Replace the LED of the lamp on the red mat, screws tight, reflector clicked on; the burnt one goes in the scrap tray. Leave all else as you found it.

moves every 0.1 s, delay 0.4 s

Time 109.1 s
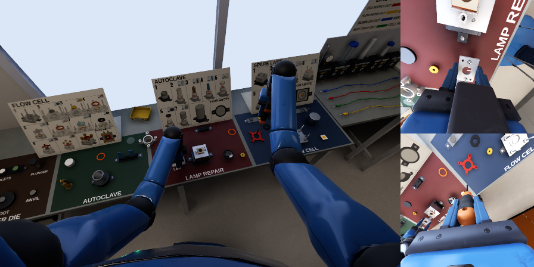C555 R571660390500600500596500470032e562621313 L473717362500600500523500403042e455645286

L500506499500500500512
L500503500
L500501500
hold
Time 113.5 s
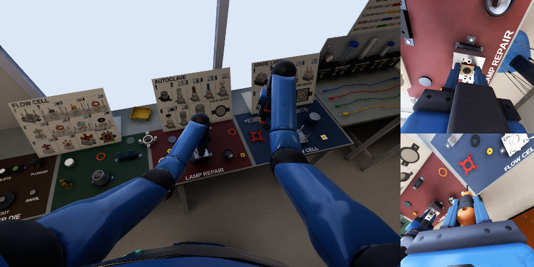C555 R571660390500600500596500470032e562621313 L501708374500600500524500403036e469632303

L500500499500500500496
hold
L500500500500500500496
hold
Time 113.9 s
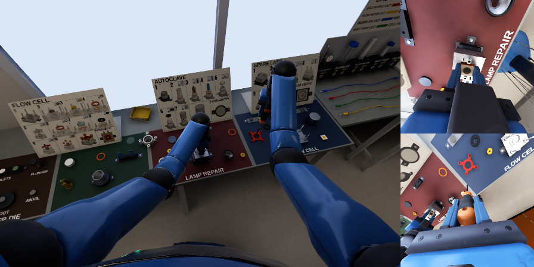C555 R571660390500600500596500470032e562621313 L501708374500600500524500403030e469632303

hold
L500493500
L500486500
L500477499
L499471499
L499474499
L500481499
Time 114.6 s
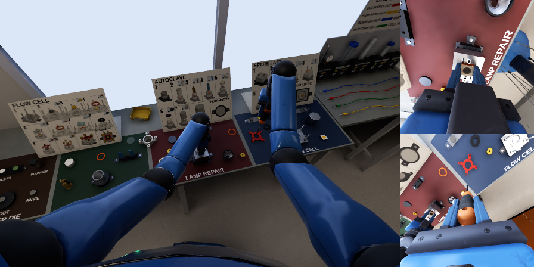C555 R571660390500600500596500470032e562621313 L501707374500600500524500403029e469633303

L500490500
hold
hold
hold
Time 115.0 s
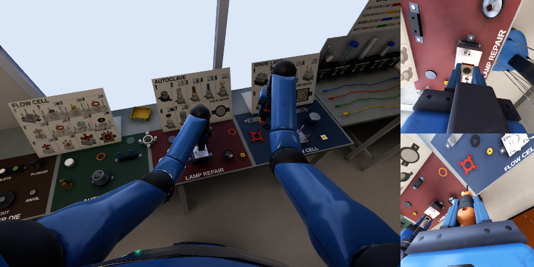C555 R571660390500600500596500470032e562621313 L501696374500600500524500403029e468634301

hold
B503502496
B508504490
B513506482
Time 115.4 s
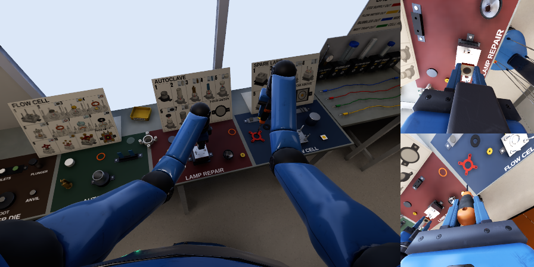C555 R571660390500600500596500470032e562621313 L501694374500600500524500403029e468634301

L500501502 B518507476
B522509470
B525510466
B527511463
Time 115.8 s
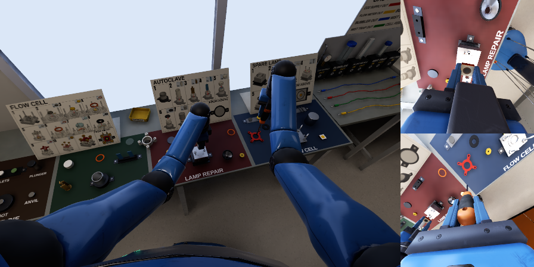C555 R571660390500600500596500470032e562621314 L501694375500600500524500403029e468634302

B528512461
B528512460
B528511462
B526510465
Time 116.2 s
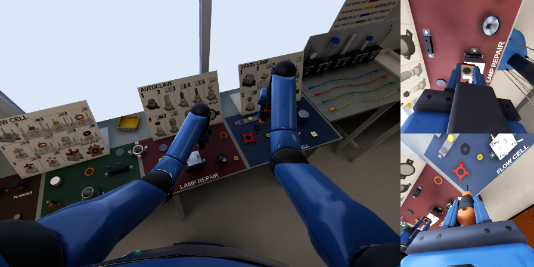C555 R571660390500600500596500470032e562621313 L501694374500600500524500403029e469634301

B522509469
B518508474
B514506481
B509504488
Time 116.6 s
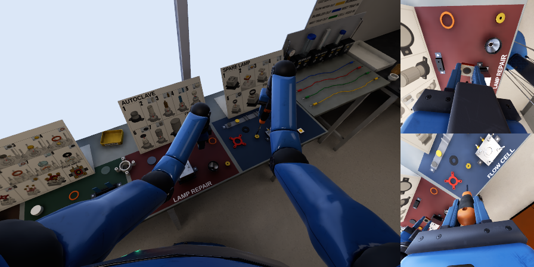C555 R571660390500600500596500470032e562621313 L501694374500600500524500403029e469634302

hold
hold
hold
hold
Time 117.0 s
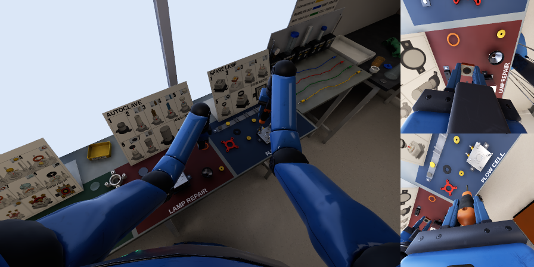C555 R571660390500600500596500470032e562621312 L501694374500600499524499403029e468634300

hold
hold
L492500499501497499500
L482500496502493499500
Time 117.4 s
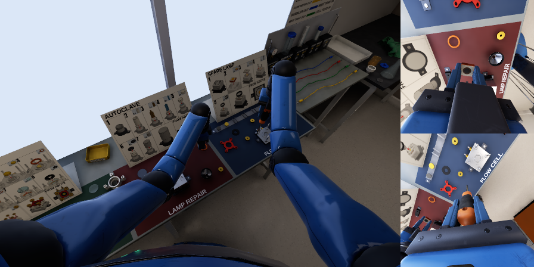C555 R571660390500600500596500470032e562621313 L501694374500600500524500403029e468634302

L470500494503489498500
L460499492504486498500
L453500491504484498500
L451501491504482497500
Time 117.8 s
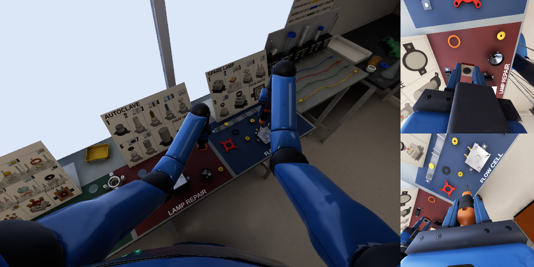C555 R571660390500600500596500470032e562621312 L499694374501600500526500403029e467635300

L451501492504482497500
L450501492505482498500
L450501492505482498500
L450501491505482497500
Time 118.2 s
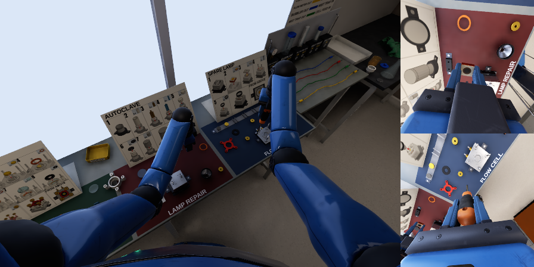C555 R571660390500600500596500470032e562621313 L483694371503600506545504411029e458642292

L450500491505482497500
L450500491504482498500
L450500492504482498500
L450501492505481498500
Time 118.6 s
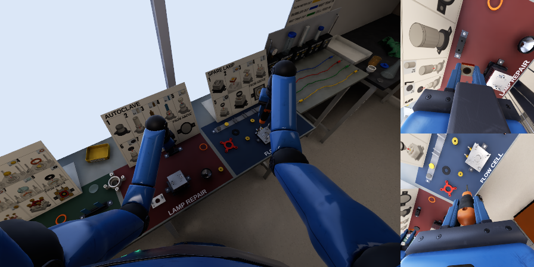C555 R571660390500600500596500470032e562621313 L461695368505599514568507427029e450647280

L450501492505482498500
L450500492504482498500
L450500491504482497500
L450500491505482497500
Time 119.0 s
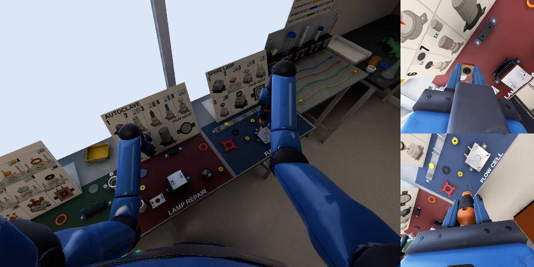C555 R571660390500600500596500470032e562621313 L439695364505597523586508449029e445649273

L449500491505482498500
L449500492505482498500
L449500495504482498500
L449500500504483498500
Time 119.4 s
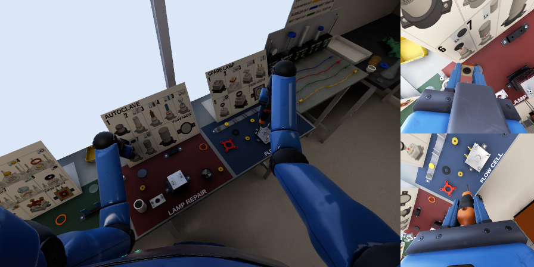C555 R571660390500600500596500470032e562621313 L416695361502595530597506475029e441650268

L452500510504486498500
L456500521503490499500
L463499532501494500500
L470500539
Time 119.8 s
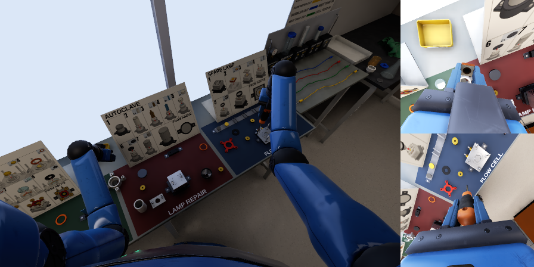C555 R571660390500600500596500470032e562621313 L394696358496593537600503503029e437650268

L476505539
L481511533
L490515520
L497515508
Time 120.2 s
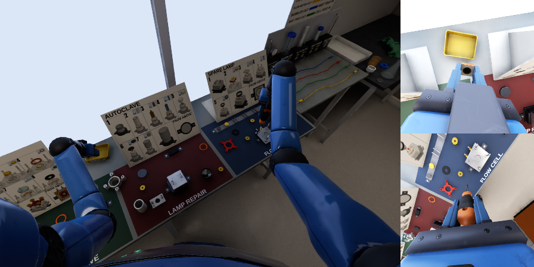C555 R571660390500600500596500470032e562621313 L374696366492591540598500519029e427645279

L501509501
hold
hold
hold
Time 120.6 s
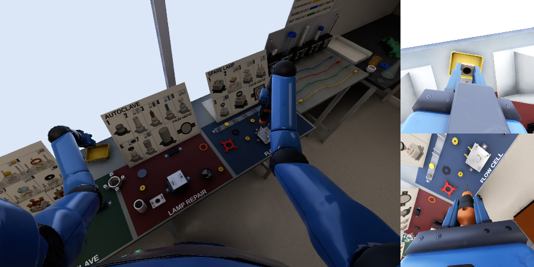C555 R571660390500600500596500470032e562621312 L365701379492592539598500520029e417636292

L501507499498499499500
L501515497497499499500
L502524496496499499500
L502530495496499499500
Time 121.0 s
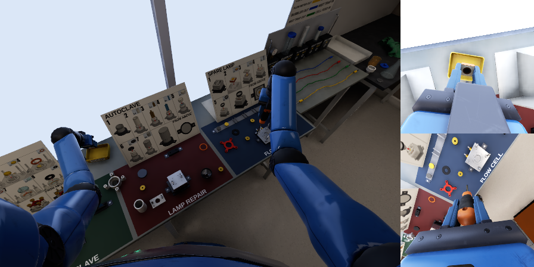C555 R571660390500600500596500470032e562621313 L365703380492591540598500520029e417636293

L501528497
L500524499499500500500
L500517500
L500509500500500500513
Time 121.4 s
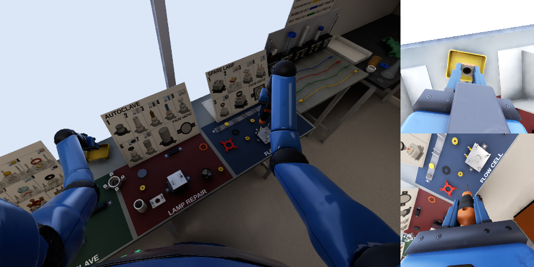C555 R571660390500600500596500470032e562621313 L366710379493593536598500521029e415634295

L500504499
hold
hold
hold
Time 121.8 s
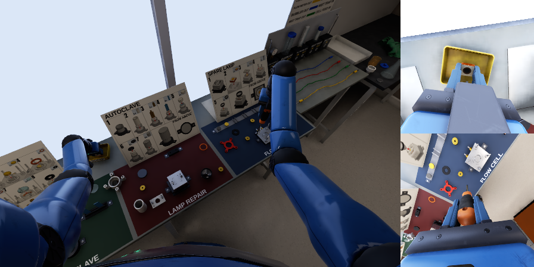C555 R571660390500600500596500470032e562621313 L366721379493594534598500521029e411628301

hold
L500492500
L500482500
L500470499
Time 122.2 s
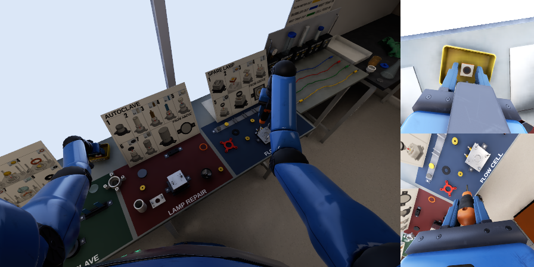C555 R571660390500600500596500470032e562621313 L366722379493594534598500521042e411627302

L501460498
L503454496
L506456491
L513470478
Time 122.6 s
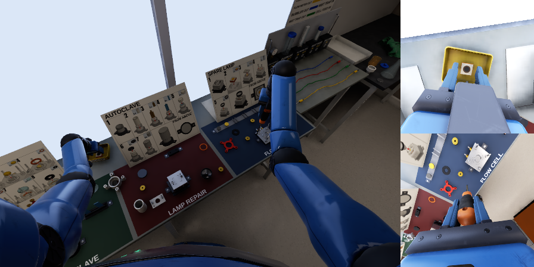C555 R571660390500600500596500470032e562621313 L366717378493594534598500521042e413630299

L521486464
L525496458
L526499457
L526500459
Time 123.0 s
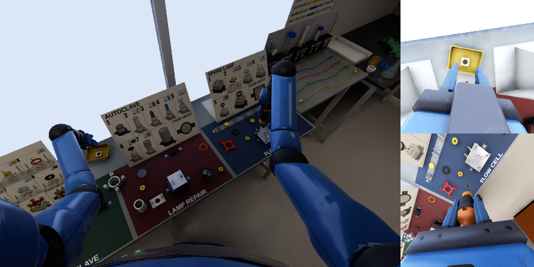C555 R571660390500600500596500470032e562621313 L368698376493594534598500521042e418637292

L523501463
L517502472
L511502482
L505501491
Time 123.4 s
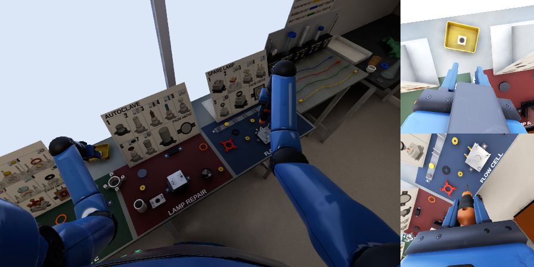C555 R571660390500600500596500470032e562621313 L379696357493594534598500521042e429647276

hold
hold
hold
hold
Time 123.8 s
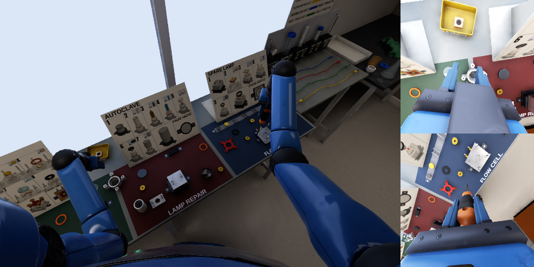C555 R571660390500600500596500470032e562621313 L385696347493594534598500521042e437650264

B502496499
B505490497
L502499500 B510482495
B514475494
